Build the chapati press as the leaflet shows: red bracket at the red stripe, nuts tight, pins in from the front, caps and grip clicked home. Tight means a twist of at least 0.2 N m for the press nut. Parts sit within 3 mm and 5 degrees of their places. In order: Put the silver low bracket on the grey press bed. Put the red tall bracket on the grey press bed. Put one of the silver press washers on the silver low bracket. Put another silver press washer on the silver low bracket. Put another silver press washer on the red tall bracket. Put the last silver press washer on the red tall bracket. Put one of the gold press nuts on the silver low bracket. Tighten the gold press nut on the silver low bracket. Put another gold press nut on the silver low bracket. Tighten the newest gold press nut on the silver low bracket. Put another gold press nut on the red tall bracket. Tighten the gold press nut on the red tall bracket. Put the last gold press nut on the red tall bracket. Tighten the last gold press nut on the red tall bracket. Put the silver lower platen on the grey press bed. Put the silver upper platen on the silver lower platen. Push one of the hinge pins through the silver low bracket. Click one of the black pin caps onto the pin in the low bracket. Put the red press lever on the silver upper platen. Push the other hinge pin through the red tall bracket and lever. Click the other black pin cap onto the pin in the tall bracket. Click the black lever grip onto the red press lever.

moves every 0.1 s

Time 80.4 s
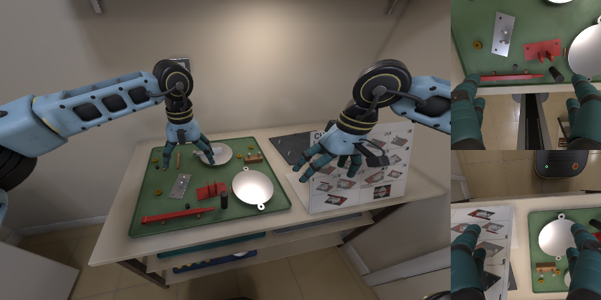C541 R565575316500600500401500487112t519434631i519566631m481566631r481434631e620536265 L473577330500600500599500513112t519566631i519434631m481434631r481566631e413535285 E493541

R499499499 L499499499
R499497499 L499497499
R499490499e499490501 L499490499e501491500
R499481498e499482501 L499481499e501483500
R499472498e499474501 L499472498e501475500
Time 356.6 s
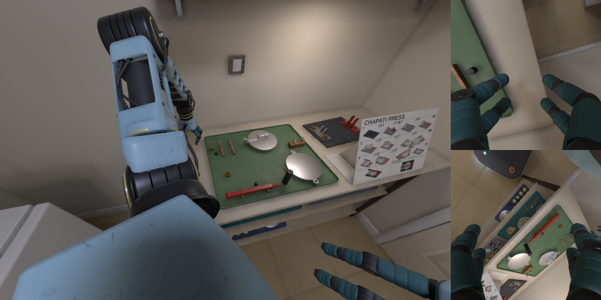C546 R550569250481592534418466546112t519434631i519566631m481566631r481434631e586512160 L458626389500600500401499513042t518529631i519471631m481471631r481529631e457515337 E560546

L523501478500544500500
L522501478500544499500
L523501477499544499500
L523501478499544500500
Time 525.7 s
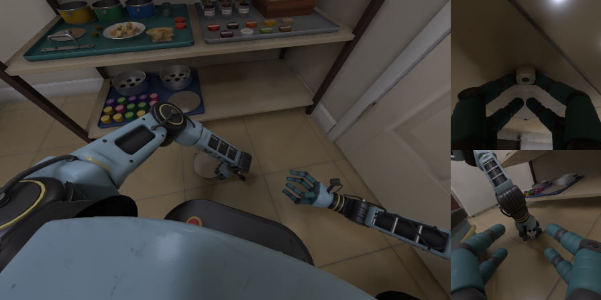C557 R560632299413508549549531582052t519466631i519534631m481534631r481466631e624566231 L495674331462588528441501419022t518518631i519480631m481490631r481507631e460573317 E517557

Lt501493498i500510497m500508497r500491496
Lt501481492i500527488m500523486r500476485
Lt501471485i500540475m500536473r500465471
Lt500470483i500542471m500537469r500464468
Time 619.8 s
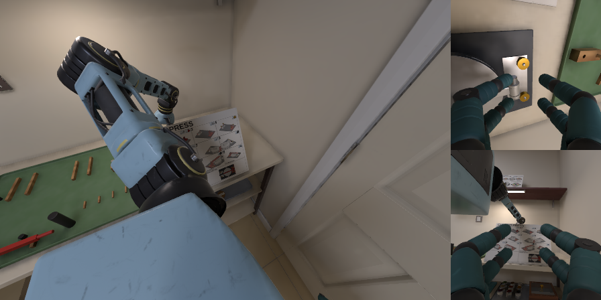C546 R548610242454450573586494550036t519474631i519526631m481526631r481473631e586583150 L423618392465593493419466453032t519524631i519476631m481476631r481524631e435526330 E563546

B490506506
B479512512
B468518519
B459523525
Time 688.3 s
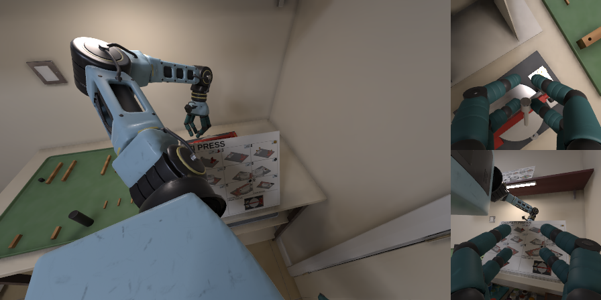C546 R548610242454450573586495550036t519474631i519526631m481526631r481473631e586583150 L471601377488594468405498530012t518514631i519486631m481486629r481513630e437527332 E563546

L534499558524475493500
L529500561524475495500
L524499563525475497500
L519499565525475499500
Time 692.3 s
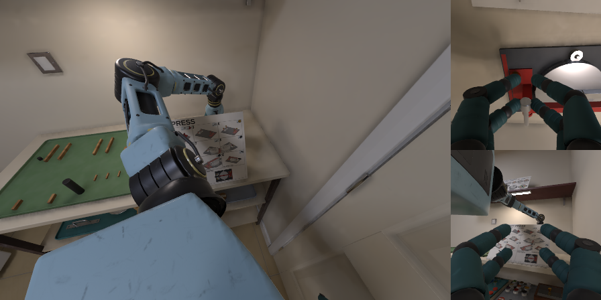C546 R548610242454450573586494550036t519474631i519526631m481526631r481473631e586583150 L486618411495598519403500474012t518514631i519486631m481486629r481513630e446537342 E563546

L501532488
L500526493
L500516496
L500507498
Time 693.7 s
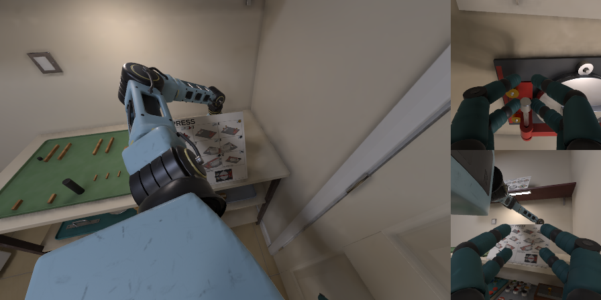C546 R548610242454450573586494550036t519474631i519526631m481526631r481473631e586583150 L486627409495598519403500474012t518514631i519486631m481486629r481513630e447540344 E563546

L499498501
hold
L499498501
hold
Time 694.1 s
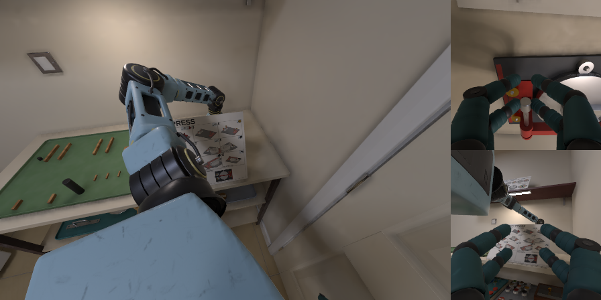C546 R548610242454450573586494550036t519474631i519526631m481526631r481473631e586583150 L486627410495598519404500474012t518514631i519486631m481486629r481513630e447541344 E563546

L499499501
L498499501
L498499503
L498499504
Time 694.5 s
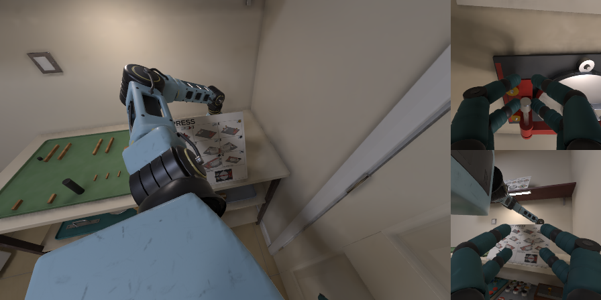C546 R548610242454450573586494550036t519474631i519526631m481526631r481473631e586583150 L485627411495598519403500474012t518514631i519486631m481486629r481513630e447541344 E563546

L498499505
L498499505
L497499506
L497499506
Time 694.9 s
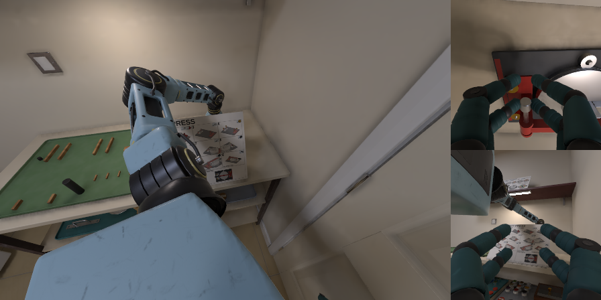C546 R548610242454450573586494550036t519474631i519526631m481526631r481473631e586583150 L485627413495598519403500474012t518514631i519486631m481486629r481513630e447543344 E563546

L497498506
L498498505
L498499505
L498499505
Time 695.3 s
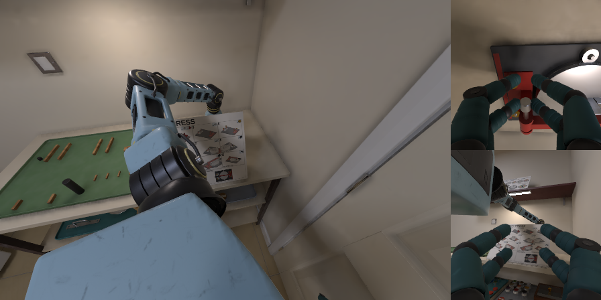C546 R548610242454450573586494550036t519474631i519526631m481526631r481473631e586583150 L484627415495598519403500474012t518514631i519486631m481486629r481513630e448544345 E563546

L497499506
L497499506
L497499506
L497499505
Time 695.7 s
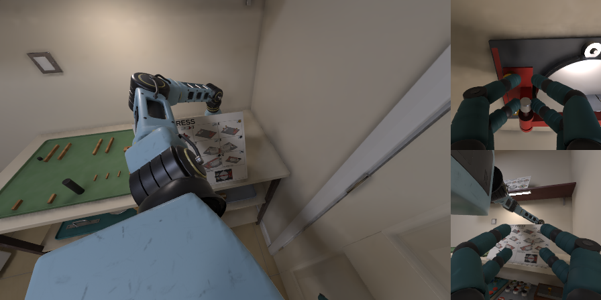C546 R548610242454450573586494550036t519474631i519526631m481526631r481473631e586583150 L483627418495598519403500474012t518514631i519486631m481486629r481513630e449546346 E563546

L497498505
L498498505
L498499506
L498499506
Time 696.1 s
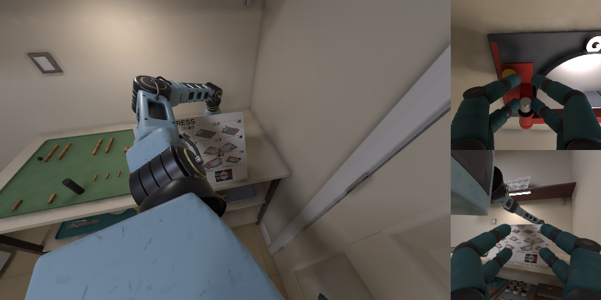C546 R548610242454450573586494550036t519474631i519526631m481526631r481473631e586583150 L483627420495598519403500474012t518514631i519486631m481486629r481513630e450548346 E563546

L498499505
hold
hold
L499499499
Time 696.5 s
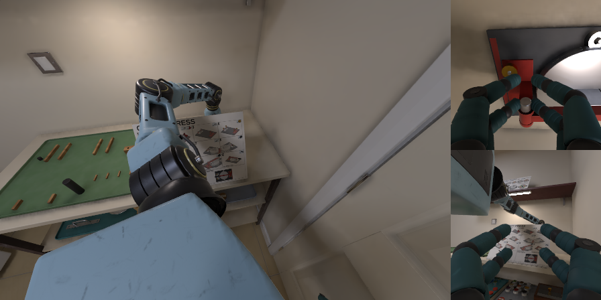C546 R548610242454449573586494550036t519474631i519526631m481526631r481473631e586583150 L482627421495598519404500474012t518514631i519486631m481486629r481513630e450550347 E563546

hold
hold
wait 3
Lm500512495r500488495
Lm500504499r500496499
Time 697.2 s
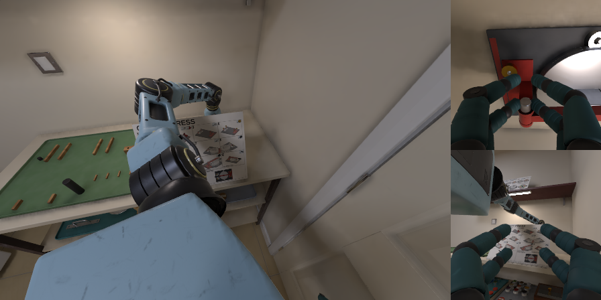C546 R548610242454450573586494550036t519474631i519526631m481526631r481473631e586583150 L482627421495598519404500474012t518514631i519486631m481486629r481513630e450550347 E563546

Lt500501500i500499500m500499500r500501500
Lt500504500i500496500m500497500r500503500
Lt500506500i500494500m500495500r500505500
Lt500508500i500492500m500491500r500509500
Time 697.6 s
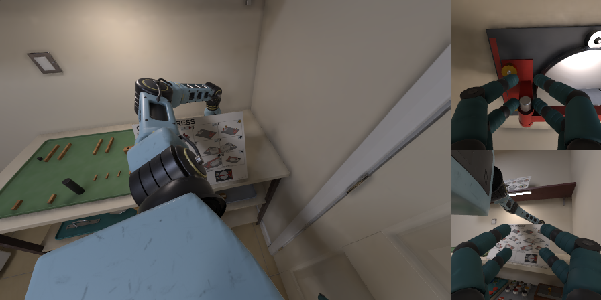C546 R548610242454450573586494550036t519474631i519526631m481526631r481473631e586583150 L482627421495598519404500474020t518519631i519482631m481482630r481517630e450550347 E563546

Lm500493501r500510501
L500498498m500496501r500506501
Lm500499501r500502501
hold
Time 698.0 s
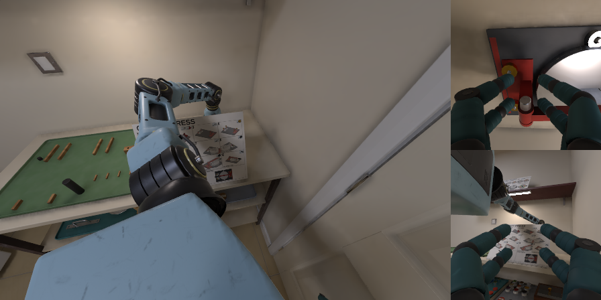C546 R548610242454450573586494550036t519474631i519526631m481526631r481473631e586583150 L482627421495598519404500474030t518523631i519477631m481477631r481524631e450549346 E563546

hold
Lr500499500
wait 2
L500485498
L500469498
L500453498
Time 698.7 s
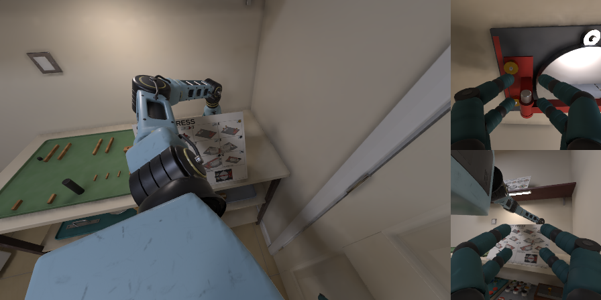C546 R548610242454450573586494550036t519474631i519526631m481526631r481473631e586583149 L482622421495598520403500474030t518523631i519477631m481477631r481523631e449548346 E563546

L499449498
L499461499
L499479499
hold
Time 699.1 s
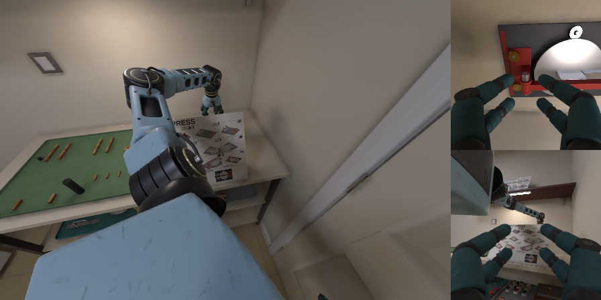C546 R548610242454449573586494550036t519474631i519526631m481526631r481473631e586583150 L482610421495598520403500474030t518523631i519477631m481477631r481523631e448543345 E563546

hold
hold
hold
B499501500
B495502500
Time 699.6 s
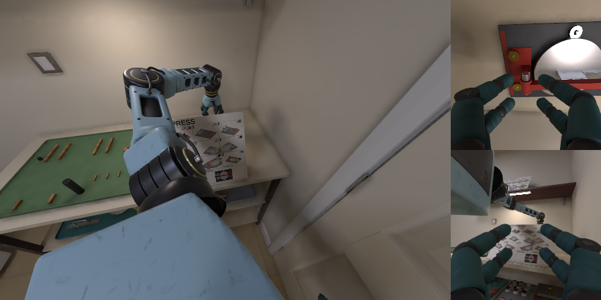C546 R548610242454449573586494550036t519474631i519526631m481526631r481473631e586583150 L482610421495598519403500474030t518523631i519477631m481477631r481523631e448543345 E563546

B490504500
B485507500
B479510500
B473513500
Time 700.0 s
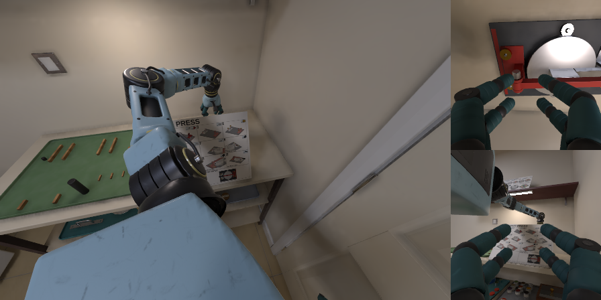C546 R548610242454449573586495550036t519474631i519526631m481526631r481473631e585583150 L482610421495598519404500474030t518523631i519477631m481477631r481523631e447543345 E563546

B468515500
B464517500
B460519500
B455521500
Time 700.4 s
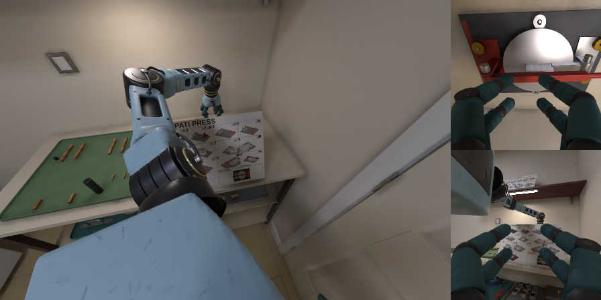C546 R548610242454449573586494550036t519474631i519526631m481526631r481473631e586583150 L482610421495598519404500474030t518523631i519477631m481477631r481523631e447543345 E563546

B451523501
B447525501
B443526500
B440528500
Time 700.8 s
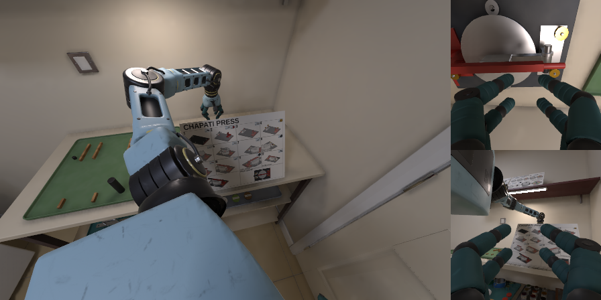C546 R548610242454450573586494550036t519474631i519526631m481526631r481473631e586583149 L482610421495598519404500474030t518523631i519477631m481477631r481523631e447543344 E563546

B437529500
B435531500
B433531500
B431532501
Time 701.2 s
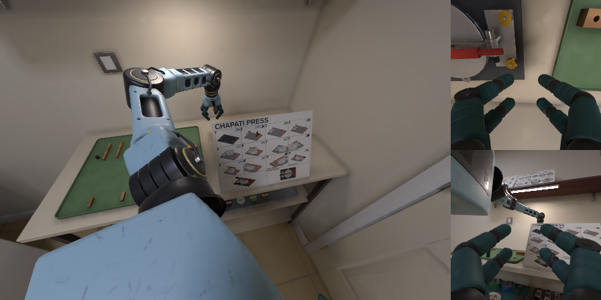C546 R548610242454450573586494550036t519474631i519526631m481526631r481473631e586583150 L482610421495598519404500474030t518523631i519477631m481477631r481523631e448543345 E563546

B430533501
B429533500
B429533500
B429533500
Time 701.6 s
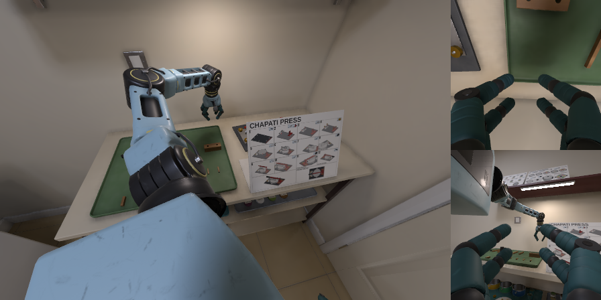C546 R548610242454450573586494550036t519474631i519526631m481526631r481473631e586583149 L482610421495598519404500474030t518523631i519477631m481477631r481523631e448543345 E563546

B430533500
B431532500
B432532500
B434531500
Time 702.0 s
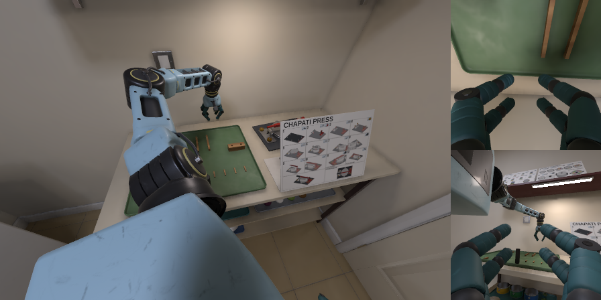C546 R548610242454450573586494550036t519474631i519526631m481526631r481473631e586583150 L483610421495598519403500474030t518523631i519477631m481477631r481523631e448543345 E563546

B436530500
B439529501
B441527501
B445526500
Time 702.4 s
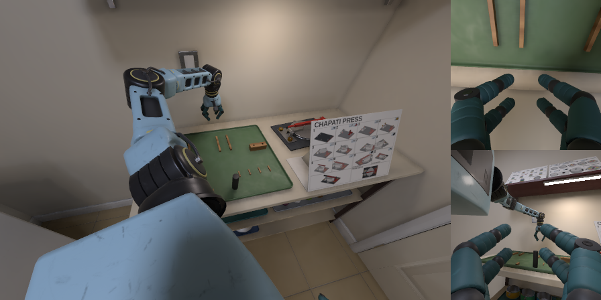C546 R548610242454450573586494550036t519474631i519526631m481526631r481473631e587583150 L483610421495598519403500474030t518523631i519477631m481477631r481523631e448543345 E563546

B449524500
B453522500
B456520500
B461518500
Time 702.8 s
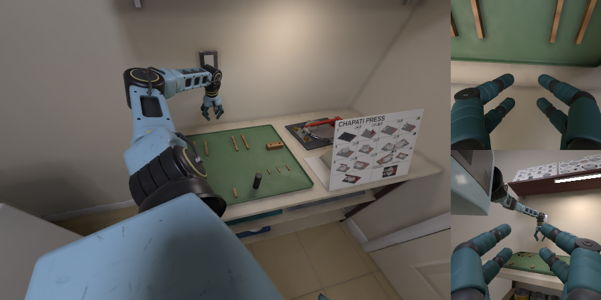C546 R548610242454450573586494550036t519474631i519526631m481526631r481473631e587583150 L483610421495598519403500474030t518523631i519477631m481477631r481523631e448543345 E563546

B466516500
B471514500
B476511500
B482508500
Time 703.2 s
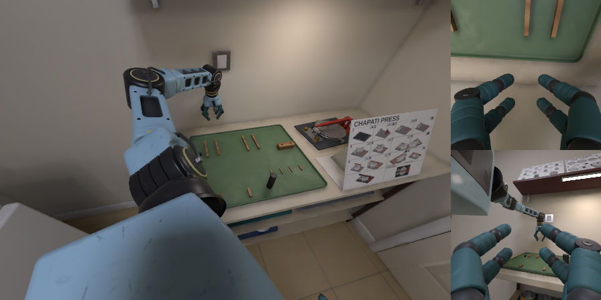C546 R548609242454450573586494550036t519474631i519526631m481526631r481473631e587583150 L483610421495598519403500474030t518523631i519477631m481477631r481523631e449543345 E563546

B487506500
B492504500
hold
hold
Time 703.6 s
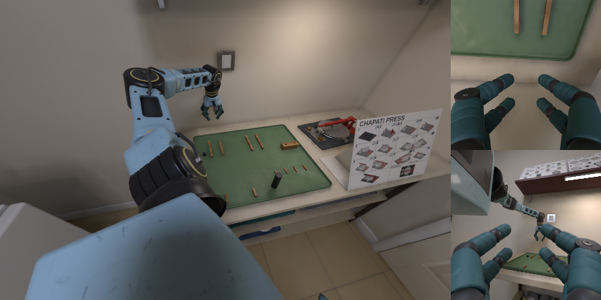C546 R548610242454450573586494550036t519474631i519526631m481526631r481473631e587583150 L483610421495598519403500474030t518523631i519477631m481477631r481523631e448543345 E563546

hold
hold
hold
hold
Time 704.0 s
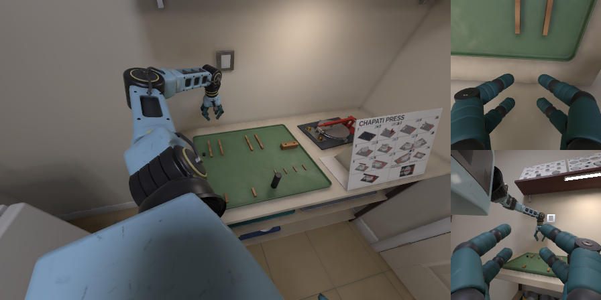C546 R548610242454449573586494550036t519474631i519526631m481526631r481473631e586583150 L482610421495598519403500474030t518523631i519477631m481477631r481523631e448543345 E563546

hold
hold
L504500496500514500500
L508501493500528500500
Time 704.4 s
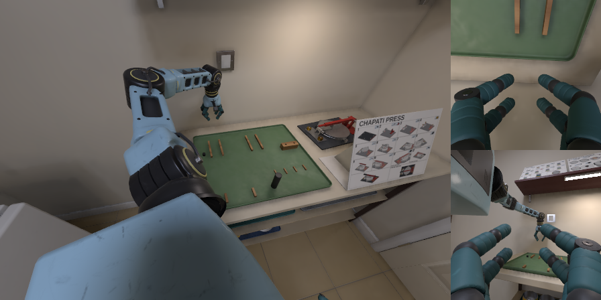C546 R548610242454450573586495550036t519474631i519526631m481526631r481473631e586583150 L483610421495598519403500477030t518523631i519477631m481477631r481523631e448543345 E563546

L511502490500539500500
L512502488500542500500
L512503487500543500500
L511503486500543500500
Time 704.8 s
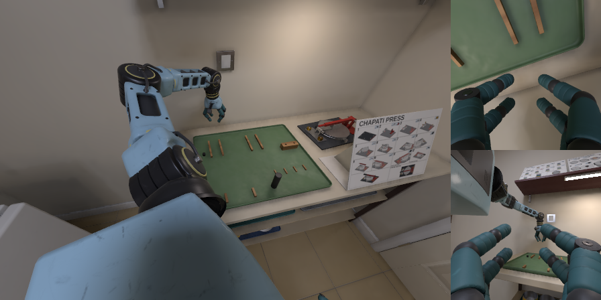C546 R548610242454449573586494550036t519474631i519526631m481526631r481473631e586583150 L487611418504598520403500522030t518523631i519477631m481477631r481523631e446540343 E563546

L511503485500543499500
L510503483500544499500
L509502481500544500500
L508502480500544500500
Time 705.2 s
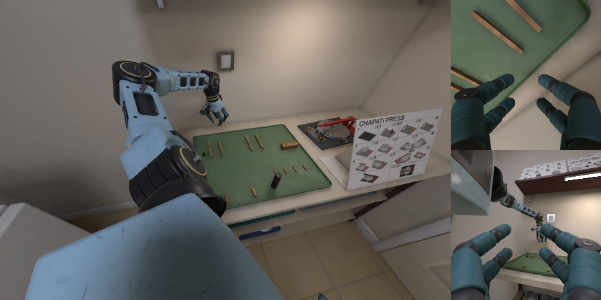C546 R548610242454450573586494550036t519474631i519526631m481526631r481473631e586583150 L491613413514598515426500567030t518523631i519477631m481477631r481523631e444538342 E563546

L506502478500543500500
L505503477500543500500
L503503476500543500500
L502503476500543500500
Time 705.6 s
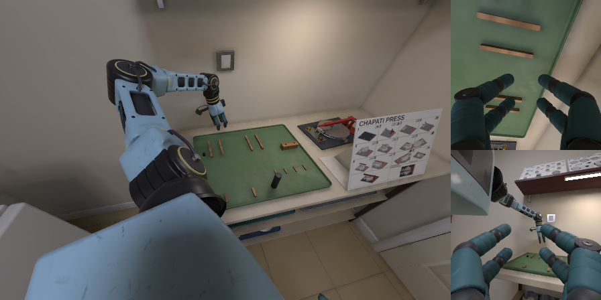C546 R548610242454450573586494550036t519474631i519526631m481526631r481473631e586583150 L493614406519598507467500594030t518523631i519477631m481477631r481523631e442537340 E563546

L499503476499543500500
L498502476500543500500
L495503475499544500500e494504497
L494502476500544500500
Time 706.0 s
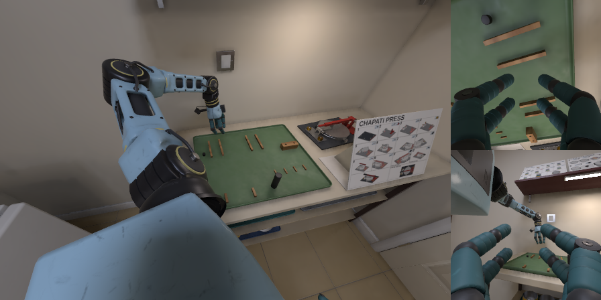C546 R548610242454450573586494550036t519474631i519526631m481526631r481473631e586583150 L493615398520598497516500599030t518523631i519477631m481477631r481523631e440537339 E563546

L492503476499544500500
L490503477500543500500
L489503478499543500500
L487503479500543500500
